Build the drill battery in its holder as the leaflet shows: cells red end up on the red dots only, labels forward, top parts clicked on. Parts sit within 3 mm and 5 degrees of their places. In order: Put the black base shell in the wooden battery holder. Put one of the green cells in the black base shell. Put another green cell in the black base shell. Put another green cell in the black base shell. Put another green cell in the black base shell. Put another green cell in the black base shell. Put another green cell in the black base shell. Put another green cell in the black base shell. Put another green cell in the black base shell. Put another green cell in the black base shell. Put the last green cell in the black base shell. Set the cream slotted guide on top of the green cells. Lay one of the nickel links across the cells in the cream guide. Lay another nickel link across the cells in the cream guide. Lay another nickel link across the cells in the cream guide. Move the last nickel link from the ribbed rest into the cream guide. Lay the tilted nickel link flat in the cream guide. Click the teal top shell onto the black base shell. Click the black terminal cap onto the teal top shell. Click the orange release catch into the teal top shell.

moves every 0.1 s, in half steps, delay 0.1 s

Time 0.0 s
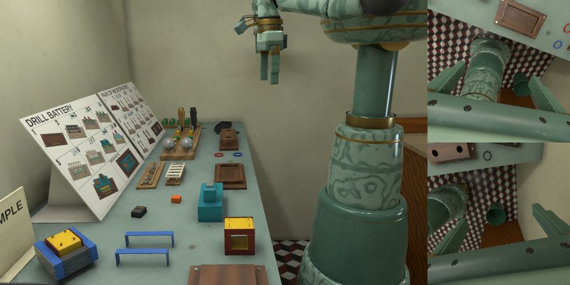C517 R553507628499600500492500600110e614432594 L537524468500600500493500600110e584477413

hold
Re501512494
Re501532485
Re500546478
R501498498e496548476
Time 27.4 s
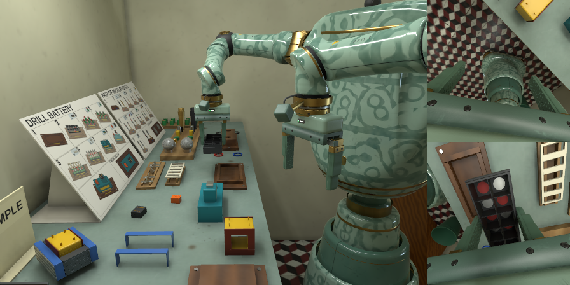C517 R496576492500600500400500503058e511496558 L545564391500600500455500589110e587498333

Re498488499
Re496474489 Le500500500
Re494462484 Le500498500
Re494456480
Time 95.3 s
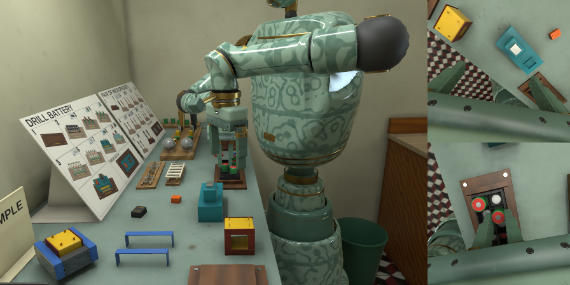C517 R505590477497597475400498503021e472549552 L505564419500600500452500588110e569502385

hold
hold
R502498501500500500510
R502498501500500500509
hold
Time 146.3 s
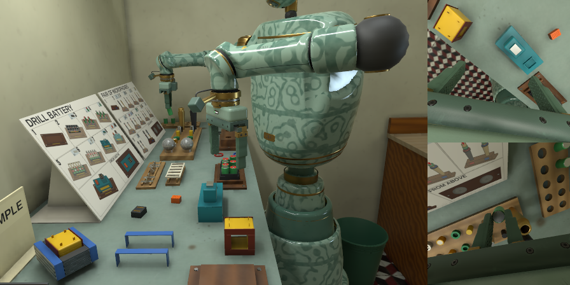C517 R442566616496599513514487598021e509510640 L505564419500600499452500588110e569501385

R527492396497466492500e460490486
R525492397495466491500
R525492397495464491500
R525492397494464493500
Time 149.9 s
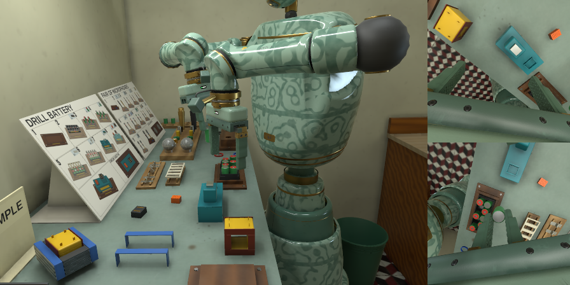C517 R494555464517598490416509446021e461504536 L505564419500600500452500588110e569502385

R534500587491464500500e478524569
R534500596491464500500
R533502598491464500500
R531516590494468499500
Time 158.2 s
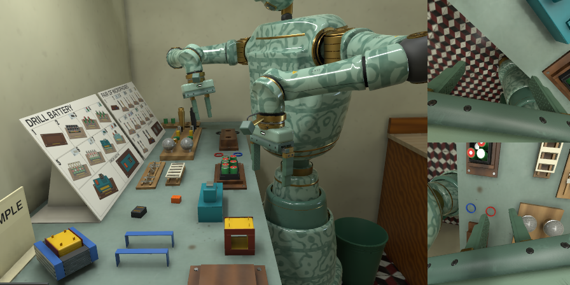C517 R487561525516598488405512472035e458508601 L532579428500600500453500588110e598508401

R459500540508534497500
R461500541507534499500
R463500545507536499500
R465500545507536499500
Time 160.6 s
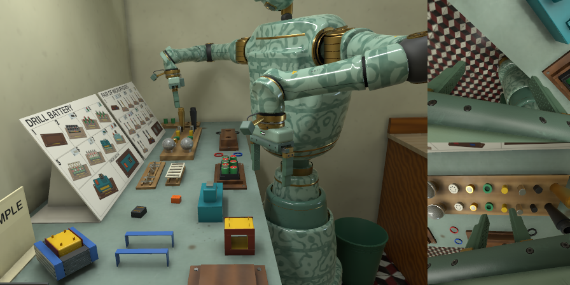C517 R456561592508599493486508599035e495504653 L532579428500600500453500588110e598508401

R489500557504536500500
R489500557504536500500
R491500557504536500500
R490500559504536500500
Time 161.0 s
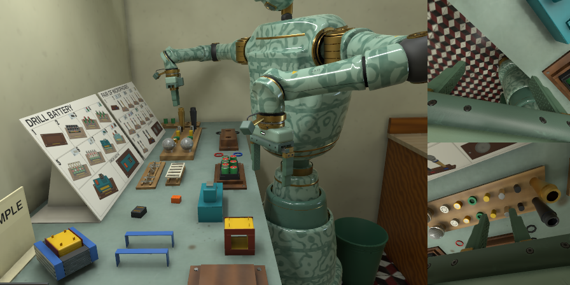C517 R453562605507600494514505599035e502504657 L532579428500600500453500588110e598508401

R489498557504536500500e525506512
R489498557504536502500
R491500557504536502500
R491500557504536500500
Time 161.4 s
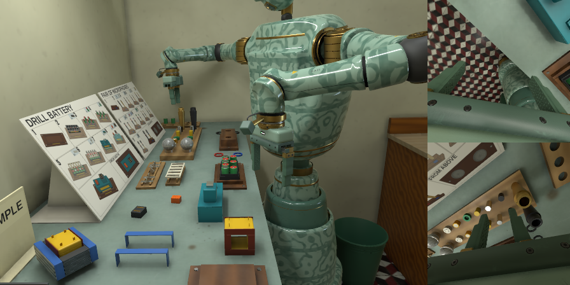C517 R450561617505600495541502591035e508504659 L532579428500600500453500588110e598508401

R489500557503536499500
R489500557502536501500
R491500557504536502500
R491498557504536502500
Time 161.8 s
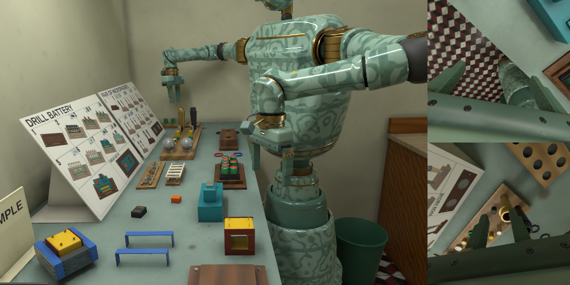C517 R448562630504600496565500576035e512503661 L532579428500600500453500588110e598508401

R491498557504536502500e512504503
R489500557504536502500e510506502
R489500557504536502500
R489500557502536501500
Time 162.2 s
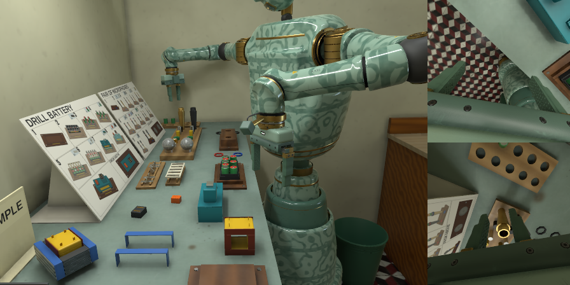C517 R446562643503600497583500555035e515503661 L532579428500600500452500588110e598508401

R487500556502536501500
R482500556504536502500
R481500553504536502500
R484500548502536501500
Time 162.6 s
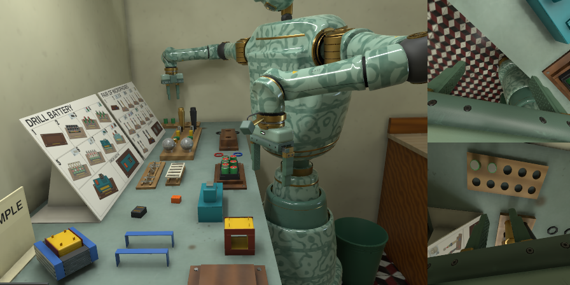C517 R442562656501600498596499530035e514502661 L532579428500600500453500588110e598508401

R484502539502534501500e486504496
R489500524503522504500e492504498
R497500507e502502501
hold
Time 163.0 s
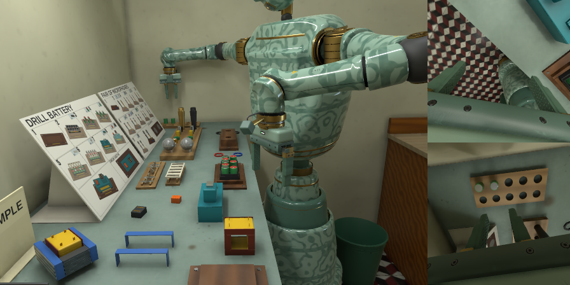C517 R439562664500600499600500506035e511503660 L532579428500600500453500588110e598508401

hold
R494516504500510500500
R489538508500520500500
R492566516500514500500
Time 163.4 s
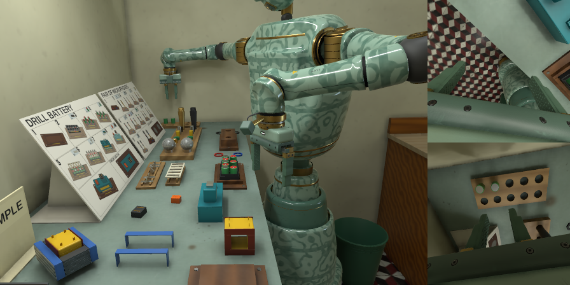C517 R438565665500600499600500501035e510503660 L532579428500600500453500588110e598508401

R497582525
R500572524
R501552516
R502530510
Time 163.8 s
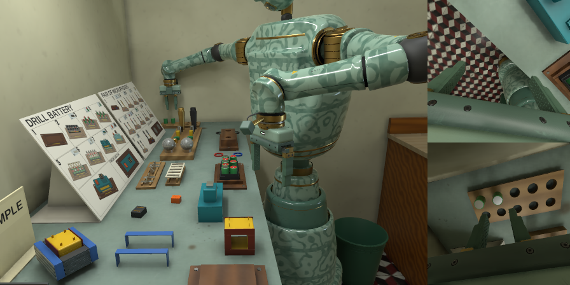C517 R437579669500600499600500496035e506504659 L532579428500600500453500588110e598508401

R501516507
R501508503
hold
hold
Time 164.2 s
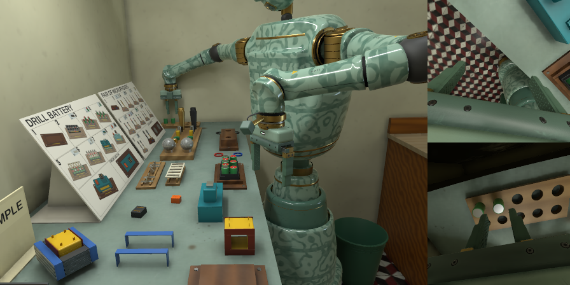C517 R438584670500600499600500497035e504504658 L532579428500600500453500588110e598508401

hold
hold
R499514502502502501500
R501530503
R501532503
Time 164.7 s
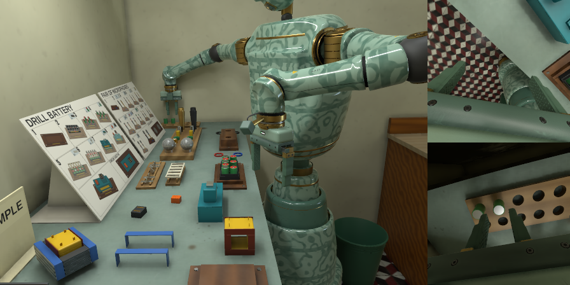C517 R437587670499600500600501496035e504505658 L532579428500600500453500588110e598508401

R501526503
R500516500
R500510500
hold
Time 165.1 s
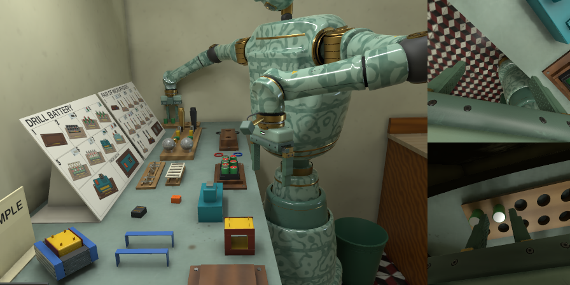C517 R437592671499600500600501496035e502505657 L532579428500600500453500588110e598508401

hold
R503500499500500500465
hold
hold
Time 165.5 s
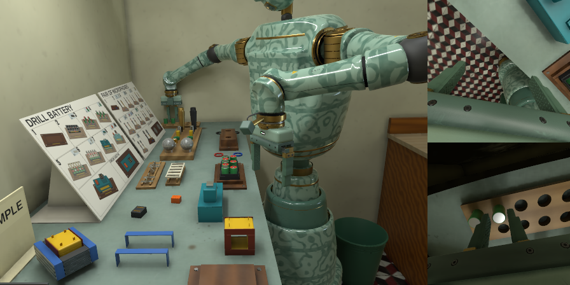C517 R438592671499600500600501496022e501505657 L532579428500600500453500588110e598508401

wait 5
R501498503
hold
hold
hold
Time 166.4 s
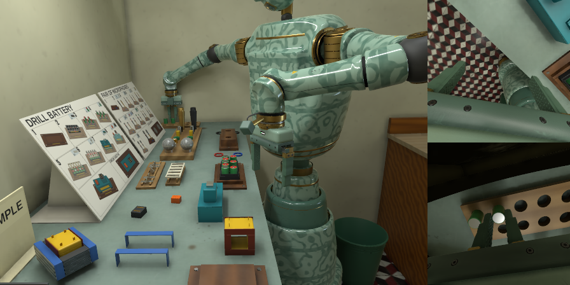C517 R438592671499600500600501496022e501505657 L532579428500600500453500588110e598508401

R500478500
R501456498e519498511
R502436490e529500514
R500420482
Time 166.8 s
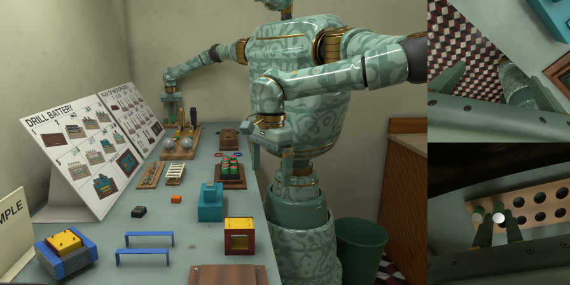C517 R438586670499600500600501496022e504505658 L532579428500600500453500588110e598508401

R500408478
R500400476498498499500
R501396483498488499500
R502398486501476498500
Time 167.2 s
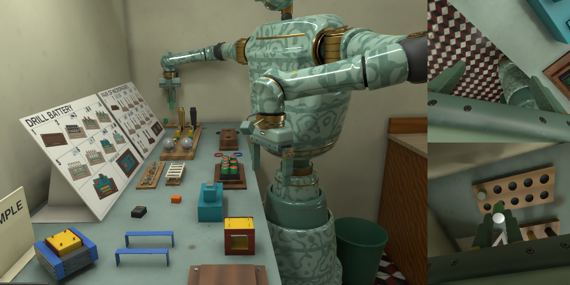C517 R438565666499600500600501498022e510503660 L532579428500600500453500588110e598508401

R506410468501470498500e502498501
R511428443498466499500
R518458420498468499500
R522486402501470498500
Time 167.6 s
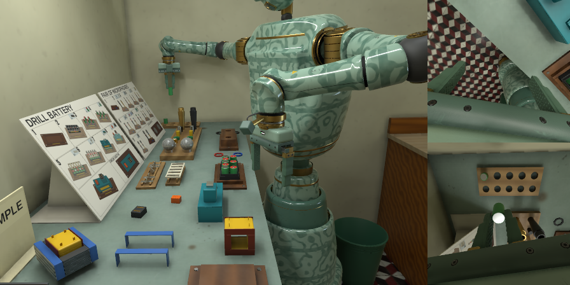C517 R439547657498600500598502521022e512502661 L532579428500600500453500588110e598508402

R523496396499472497500
R524498394496472498500e490504498
R526500393498472499500
R526500393498472499500
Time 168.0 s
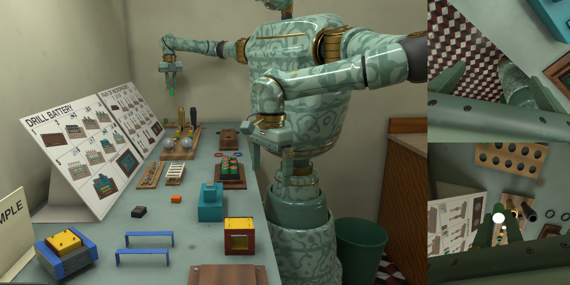C517 R444546634499600500591501541022e512501661 L532579428500600499453500588110e598508402

R524500392499472497500
R524500394499472497500
R524500394498472499500
R526498393498472499500
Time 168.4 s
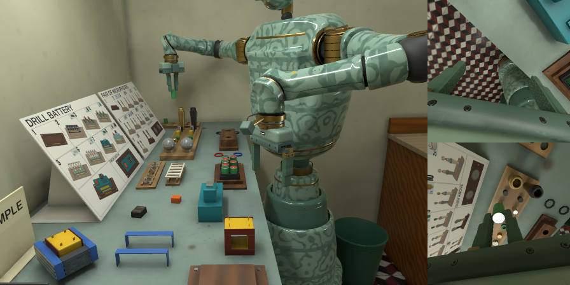C517 R450546611499600501581500559022e506500659 L532579428500600500453500588110e598508402

R526498393498472499500
R524498394498472499500
R524498394498472499500
R525500395499472497500
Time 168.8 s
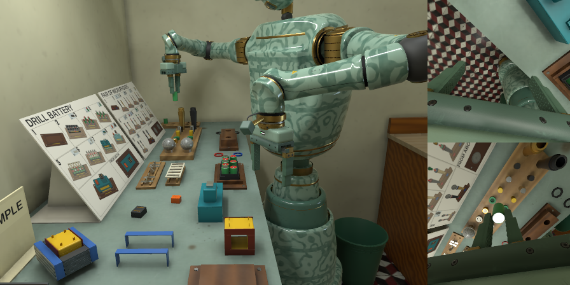C517 R455545588499600500566501575022e492501652 L532579428500600499453500588110e598508402

R525498395498472499500
R526498397498472499500e430500429
R530498399498472499500
R536496400498472499500
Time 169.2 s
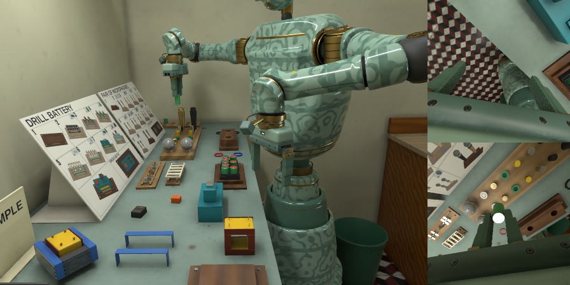C517 R460545565500600500549500587022e476503637 L532579428500600500453500588110e598508402

R544496402498472499500
R549496406498470499500
R556498409498470499500e459486408
R563496413498472499500e468470403
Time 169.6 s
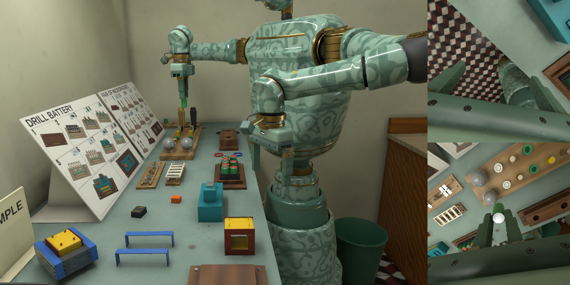C517 R470545544500600500528500596022e463502617 L532579428500600499452500588110e598508402

R569496420500472500500e476462400
R573496424498472499500e485458405
R578496428498472499500e493462404
R582494430498472499500e501460399
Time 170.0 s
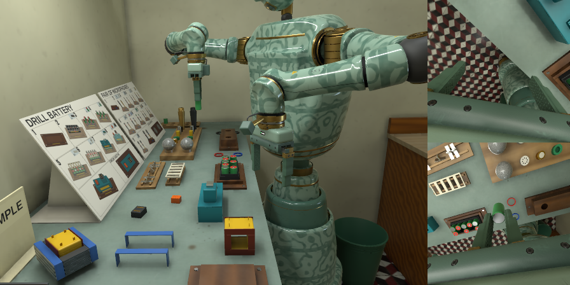C517 R485544526499600500507500600022e457494595 L532579428500600500452500588110e598508401

R582496430498472499500
R579498427498472499500
R567500419499472497500
R555502411499470497500e527512396
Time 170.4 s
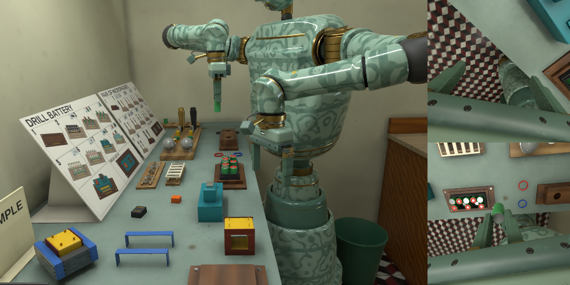C517 R503544510499600500485500599022e459487571 L532579428500600500452500588110e598508401

R541504404498470499500e530526404
R527510400498472499500
R517522399498472499500
R510536408497472501500
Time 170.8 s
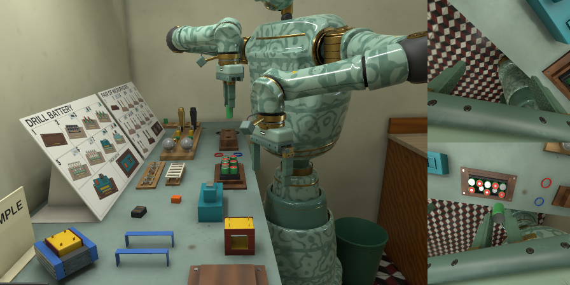C517 R511546489500600501464499593022e467491549 L532579428500600499453500588110e598508401

R507564435496482500500e528568451
R502588463e514582476
R498596486e509582491
R497592496
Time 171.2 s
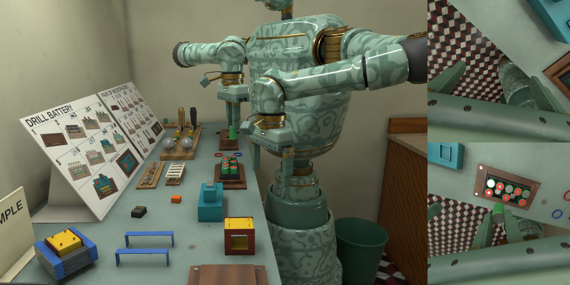C517 R512561477500600500454500589022e473504538 L532579428500600500453500588110e598508401

R499572502
R499550502500500500500
R497530501
R499516502
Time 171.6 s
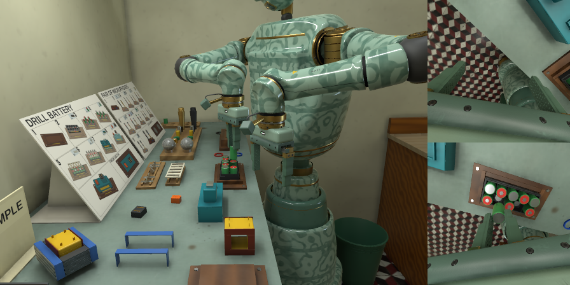C517 R512575476500600500454500589022e474516538 L532579428500600500453500588110e598508402

R499508502
hold
hold
hold
R500516500
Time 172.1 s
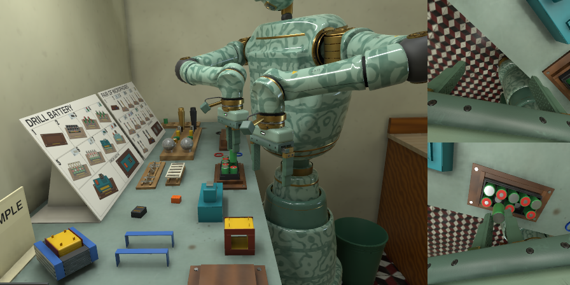C517 R512577476500600500454500589022e474518538 L532579428500600500453500588110e598508402

R501532498498500499500
R501530498
R500522500
R501520503
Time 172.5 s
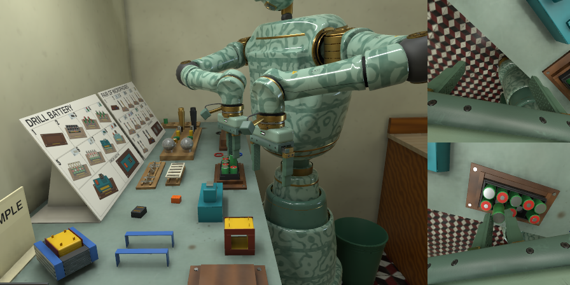C517 R512582476500600499454501589022e475522539 L532579428500600500453500588110e598508402

R501518503
R500516500
R500512500
hold
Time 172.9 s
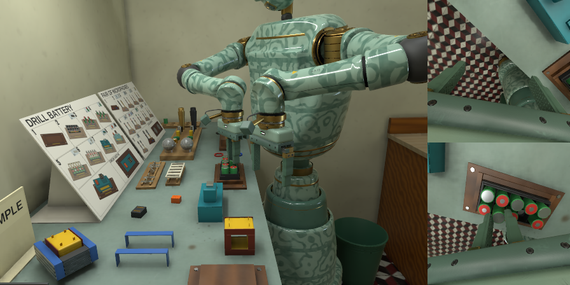C517 R512587476501600499454501589022e476525539 L532579428500600500453500588110e598508402

hold
hold
R500500500500500500510
R500500500500500500509
hold
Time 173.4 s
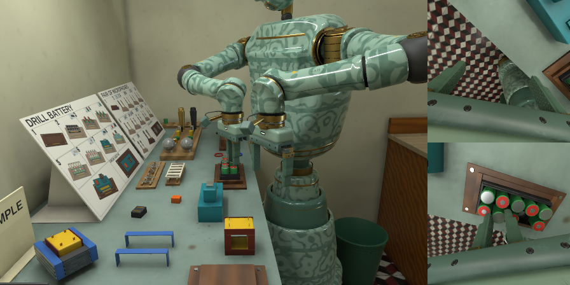C517 R512587476500600499454501589024e476525539 L532579428500600500453500588110e598508402

hold
R502486501
R502462501500502500500
R489452519502508501505e481468511
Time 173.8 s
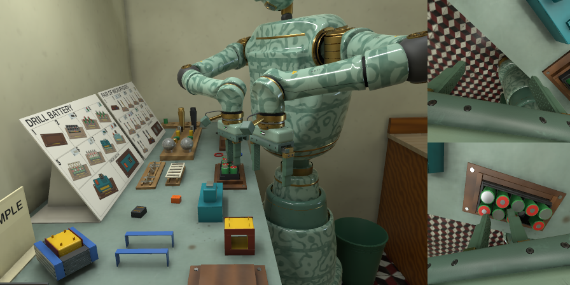C517 R512586476501600499454501589031e476524539 L532579428500600500453500588110e598508402

R467458551504518502500e462468539
R453470575504522502500e450470563
R445482589504522502500e450474578
R443488593504522502500e454478587
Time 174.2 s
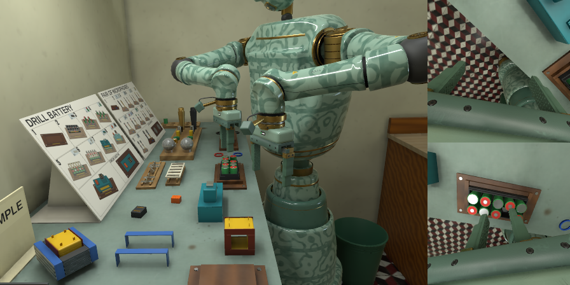C517 R504577488499600500466499594036e465516552 L532579428500600500453500588110e598508401

R442490594505524503500e461480592
R442490594505524503500e468480596
R442490594505522503500e474480598
R441490596505522503500e481482602
